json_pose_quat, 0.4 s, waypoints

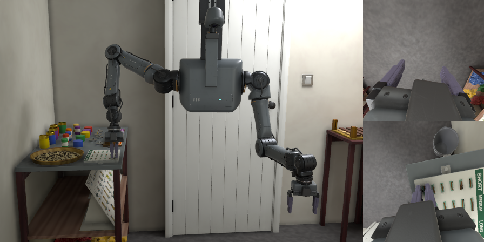R 137 -496 878, 28 4 -96, 13 -99 0, 12. L 502 383 762, 0 0 -100, 0 -100 0, 94. Base. Camera 2040 -65 1439, -98 -4 -19, -4 100 1
{"right": {"position": [0.137, -0.496, 0.878], "rotation": [0.010, -0.987, -0.067, -0.144], "gripper": 0.012}, "left": {"position": [0.502, 0.383, 0.762], "rotation": [0.000, -1.000, 0.000, 0.000], "gripper": 0.094}, "base": [0.000, 0.000, 0.000]}

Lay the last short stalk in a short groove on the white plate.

{"right": {"position": [0.142, -0.501, 0.893], "gripper": 0.028}, "left": {"position": [0.502, 0.383, 0.763]}}
